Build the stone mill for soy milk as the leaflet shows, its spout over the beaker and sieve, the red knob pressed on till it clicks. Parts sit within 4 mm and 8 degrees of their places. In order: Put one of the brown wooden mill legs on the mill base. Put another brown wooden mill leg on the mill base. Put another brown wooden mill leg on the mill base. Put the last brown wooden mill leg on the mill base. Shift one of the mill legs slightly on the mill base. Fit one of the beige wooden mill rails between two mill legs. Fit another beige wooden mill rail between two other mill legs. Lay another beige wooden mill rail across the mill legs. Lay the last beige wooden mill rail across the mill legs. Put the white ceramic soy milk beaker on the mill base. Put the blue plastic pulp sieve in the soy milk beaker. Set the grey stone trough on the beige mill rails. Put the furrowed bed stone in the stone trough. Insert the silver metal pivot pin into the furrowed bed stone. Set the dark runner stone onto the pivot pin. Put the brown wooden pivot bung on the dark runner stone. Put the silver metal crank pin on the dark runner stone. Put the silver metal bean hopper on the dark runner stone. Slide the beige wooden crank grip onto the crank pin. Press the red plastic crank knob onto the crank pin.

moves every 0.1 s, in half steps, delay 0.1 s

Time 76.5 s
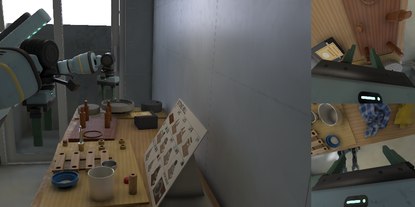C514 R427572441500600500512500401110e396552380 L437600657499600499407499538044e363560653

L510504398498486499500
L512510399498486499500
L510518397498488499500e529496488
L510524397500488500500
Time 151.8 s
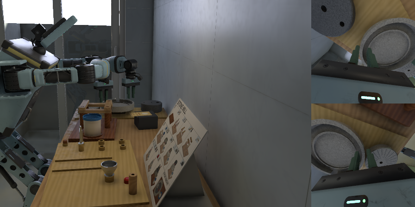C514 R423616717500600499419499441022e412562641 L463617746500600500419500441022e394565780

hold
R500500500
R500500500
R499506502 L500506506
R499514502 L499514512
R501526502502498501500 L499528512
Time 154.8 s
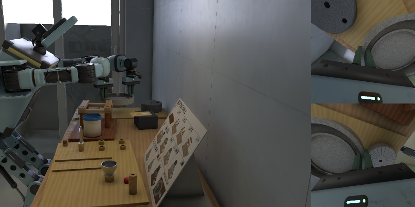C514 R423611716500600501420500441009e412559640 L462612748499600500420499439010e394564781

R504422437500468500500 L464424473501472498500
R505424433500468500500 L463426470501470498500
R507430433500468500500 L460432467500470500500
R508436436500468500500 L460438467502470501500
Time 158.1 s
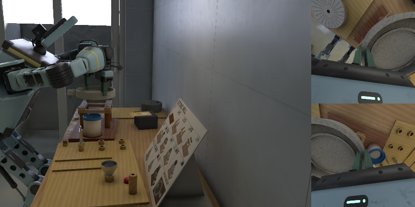C514 R436588640499600500558501418009e399553575 L407589681502600499557498418011e396542757

R503498490501508498500 L495502511504506501500
R503500490501508498500 L495502511504506501500
R503500488502508499500 L495502511506508502500
R503500488502508499500 L495502509
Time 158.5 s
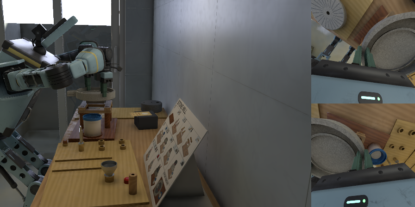C514 R435590639499600501556501417009e398554574 L408591681502600500555499417011e397543757

R503500488501508498500 L495504509503506503500
R505500491 L493506510
R507500492 L493504510
R507500492 L493504508
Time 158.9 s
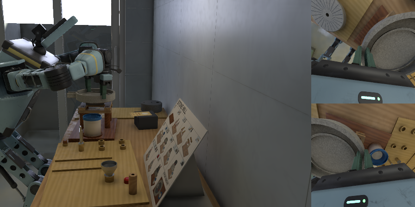C514 R435592639499600502554502416009e398556573 L408593681502600501553500416011e397544756

R505500489 L491504508
R505500489 L491506508
R507500492 L493506508
R507500492 L493506508
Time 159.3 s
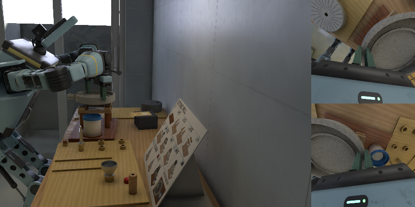C514 R434594639499600502554502416009e398557573 L408595681502600501553500416011e397545757

R507500492 L493504508
R505500491 L491504508
R505500491 L491506508
R507500492 L493506508
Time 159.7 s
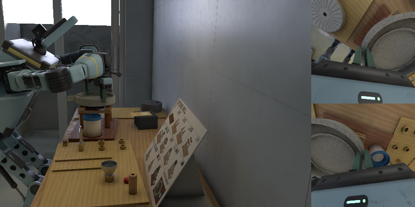C514 R435597639499600502554502416009e398558573 L408597681502600501554500416011e398547757

R507500492 L493504508
R507500492 L493504508
R505500491 L491504508
R505504491 L491508508e500504506
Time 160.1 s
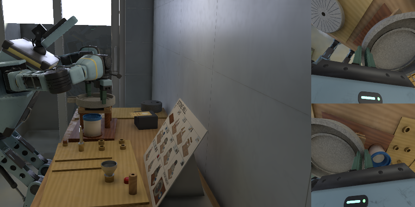C514 R435599639499600502554502416009e398559572 L408599681502600501554500416011e398548757

R500490500500500500500 L498492499500500500500
hold
hold
hold
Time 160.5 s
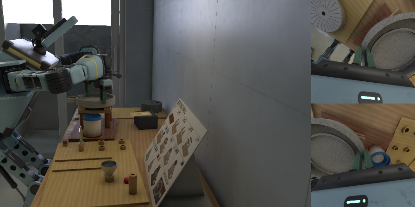C514 R435599639500600501554501416009e398559572 L408599681502600501554500416011e398547756

R498492501
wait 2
R498494501 L499496502
R498498501 L499498502
L498500501
R498508501502500501514 L498508499500502500514
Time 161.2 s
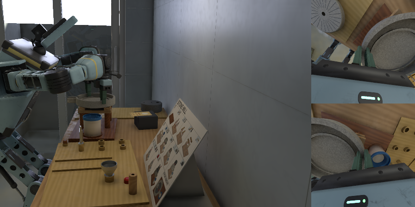C514 R435599639500600501554501416009e398559573 L408599681502600501554500416010e398548757

R498508501502500501513 L500508500500502500511
R500506500
L500502500
R500498500 L499498502
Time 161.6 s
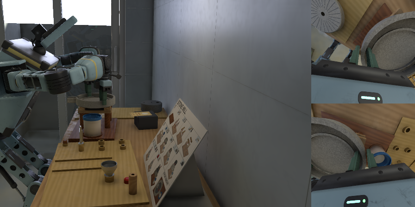C514 R435600639500600502554502416022e398559572 L408600681502600501554500416021e398548756

R498486499 L499486502
R500472500500502500500 L500472500
R499456498500508500500 L502454501500506500500
R497448495500516500500 L503446503500514500500
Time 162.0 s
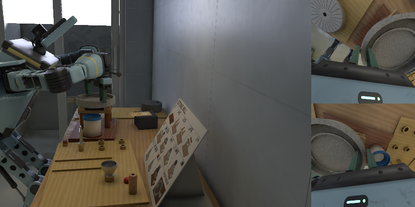C514 R434596639500600502553502415022e398558573 L408596681502600501553500415021e398547757

R495460496500530500500 L507458504500528500500
R493480496498542499500 L507478504502540501500
R492494493498548501500e493490494 L509492505502548501500
R492498491499552502500e490486491 L510498507500552500500
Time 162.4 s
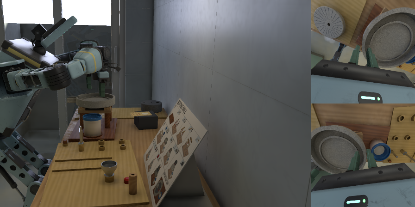C514 R433588638500600502531502405022e397555573 L409589682503600501532500405021e397544757

R490500491500556500500 L510500507499556502500
R488500492500560500500 L510500507499560502500
R488500492500562500500 L512500508502562501500
R488498490498564499500 L512498508502564501500e500506506
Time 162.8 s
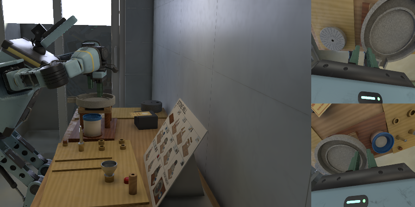C514 R431589636500600502488502401022e395553570 L412589684502600499489499401021e397547758

R488498490498564499500 L510498507500564500500
R488498492500564500500 L510498507500564500500
R487500494500564500500e490492491 L513500506500564500500
R487500494499564502500e492490493 L513500506502564501500
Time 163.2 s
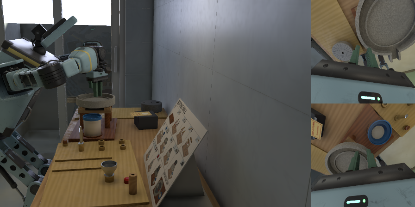C514 R428588635501600501444502417022e393553568 L414588686501600498444499417021e398549760

R489498495499564502500e492490493 L511500505502564501500
R488498497500562500500e492490493 L512500503500564500500e498492501
R487500496500562500500 L512500501500564500500e495480503
R487500496498562499500 L512498501502562501500
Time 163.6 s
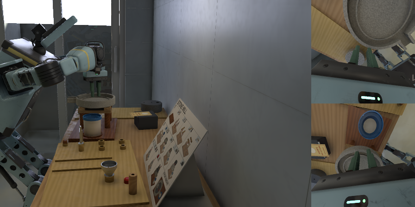C514 R426588634500600501412501453022e391551566 L417588687501600498412500452021e398550760

R488500499498564499500 L512498501502562501500
R488498499500564500500 L512498501500564500500
R488498499500564500500 L512500501500564500500
R487500500500564500500e493490496 L513500500500564500500
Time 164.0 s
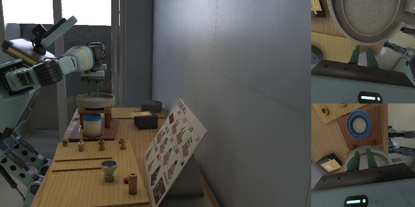C514 R423588633501600501400501498022e390550565 L419588687500600498400500498021e398550759

R487500500499562502500e492486498 L513500500502564501500e499486496
R487498500499562502500 L513500500502564499500e495474494
R487498500500564500500 L511500499501564498500e499492496
R487500502500564500500 L513498498500564500500e502506492
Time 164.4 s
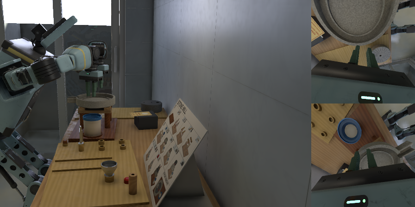C514 R420588633500600501410499544022e389547565 L422588687500600499410500544021e398549758

R488500505498562499500 L513500498500562500500e502506492
R488500505498564499500 L514500496500564500500e503506490
R486498506500564500500 L512498493500564500500e501502488
R486498506500564500500 L512498493500564500500
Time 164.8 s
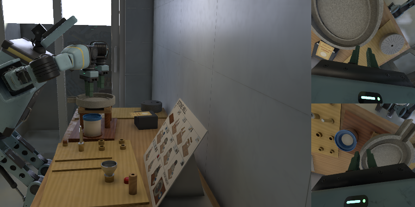C514 R417588634500600500441500581022e388546564 L425588686499600499441500581021e398550757

R486500504500562500500 L512500493501564498500
R488498507500564500500 L512498493501564498500
R488500507500564500500e498486501 L512502493502562501500e495486488
R488500507500562500500e497484503 L513500491502562501500e495482488
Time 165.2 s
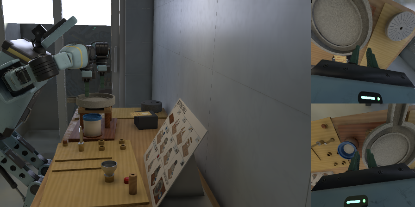C514 R414588635500600501484499599022e387545564 L427588685499600500484500599021e399551754

R488500507500558500500e497486503 L512498493501560498500e499490489
R488500507499554502500 L512502495500556500500e501500490
R492500506500548500500 L510500495500546500500
R495504503500536500500 L507504496500536500500
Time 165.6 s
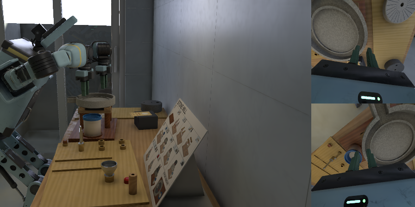C514 R412588637499600501527499596022e386542565 L430588684499600500527500596021e399549751

R496512501500522500500 L503512497498522499500
R496518501500510500500 L502518499500510500500
R498514501 L502512501
hold
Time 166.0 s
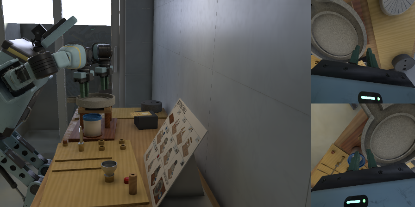C514 R411590637500600501540499591022e386542564 L431590683499600500541500591021e399551751

R500500500
hold
L500502500
R502508501498500499500 L503508503498500499500
R502516501 L507518506
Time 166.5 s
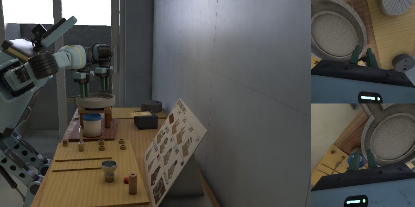C514 R411591637500600501540499592022e386542564 L431591683500600500541500591021e399551751

R502528501498500501500 L507530506
R500534500 L503538503501498498500
R500530500 L501534502
R498520499 L499524502500500500500
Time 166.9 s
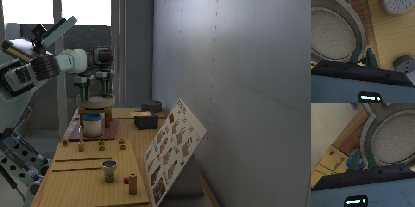C514 R411597637499600499540501591022e388544565 L432598684500600500540500592021e400554752

R500510500 L500512500
hold
hold
R498500499500500500478 L500500500500500500478
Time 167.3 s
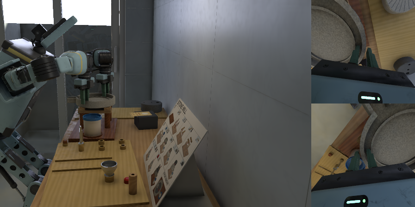C514 R411599637500600500540501591022e388546565 L432600684500600500540500592021e400556753

hold
hold
hold
hold
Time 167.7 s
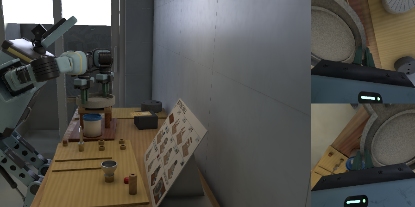C514 R411599637500600500540500592010e388546564 L432600684500600499541500591009e400556753

hold
R500490500 L500492500
R500480500e497482503 L500482500
R500462500 L499462502
R502446501498500499500 L498444501501496498500
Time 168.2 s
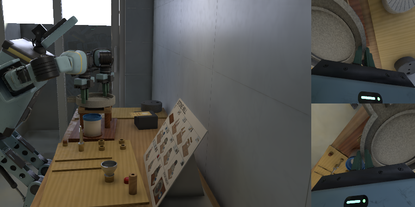C514 R411597637499600500540500592010e387545564 L432599684499600499541501591009e400556753

R505440497498492499500 L488438505501488498500
R514450494498482499500e499488504 L482448505502480499500e494468505
R521468494498476499500e501494504 L477468508502472499500e497474512
R523484492498474499500e503500503 L475484507500470500500e496488513
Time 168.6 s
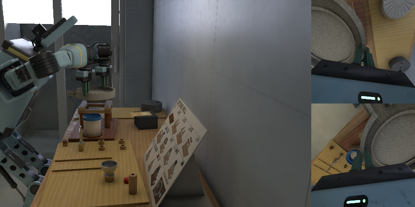C514 R414588636500600500530500595010e387542565 L430589685500600499531501595009e399551753

R520490495498476501500e505502504 L476490505500472500500e499490512
R518490497498480501500e505502504 L478490504502476501500e500490508
R520492497498478499500e505500506 L474490503502474499500e500490508
R524492497500472500500e507500506 L470492502501470498500e498492508
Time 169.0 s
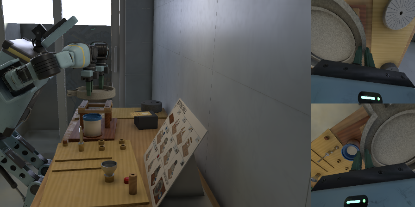C514 R418587635500600500511500599010e388543566 L425589686500600499512501599009e398550756

R525492499499468502500e510502509 L469492499502466501500e498492508
R527492500498468501500e511500512 L467492499501464502500e499492504
R529492502498468499500e513500514 L468492497502464501500e497488503
R530490505498468499500e513500514 L468490497502464499500e498486501
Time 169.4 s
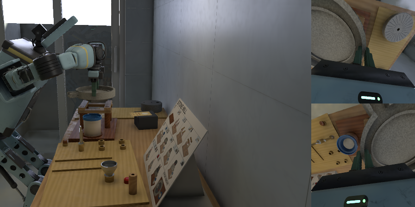C514 R425588635499600500486500599010e390544567 L419589685500600499487501599009e398549758

R527490506498468499500e514500517 L466492494502464501500e498488499
R527492508498468499500e514498517 L467492490500464500500e497488497
R526492510498468499500e513498519 L470492489500464500500e499488496
R526492512500468500500e515500519 L470492489502464501500e498488493
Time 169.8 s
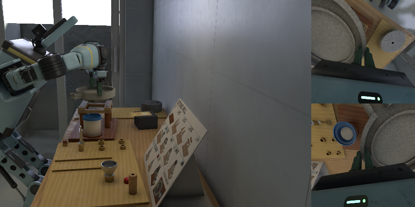C514 R431588637499600500460500592010e393544571 L412589683501600500461501592009e397547758

R525492514500468500500e515500521 L470492487502464501500e499486489
R525490516498466499500e515498521 L472492483500464500500e497484489
R522490517498466499500e516498523 L472492481500464500500e496482486
R522490519500468500500e514498523 L472492481500464500500e496482484
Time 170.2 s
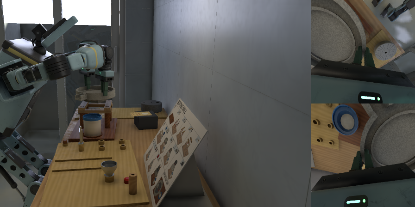C514 R437588640499600499437500578010e397545575 L407589679501600500438501579009e397545755

R521492521500468500500e514498523 L475492480500464500500e497486482
R521490521500468500500e514498525 L477492479500462500500e497486480
R517490522500468500500e514498525 L480492477500464500500e496484478
R515490521500470500500e512498522 L480492477500466500500e495486480
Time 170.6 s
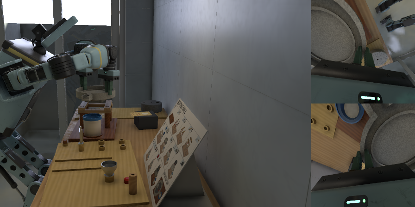C514 R442588644499600499419500559010e400545580 L402589675501600500420500560009e397542751

R511490518500476500500e509498519 L485492481500472500500e496488484
R509490513498484499500e506498514 L487492486500478500500e498492487
R504490507498490499500e503496509 L490494491500486500500e498494493
R503492505498494499500e503496505 L491494495500490500500e497496495
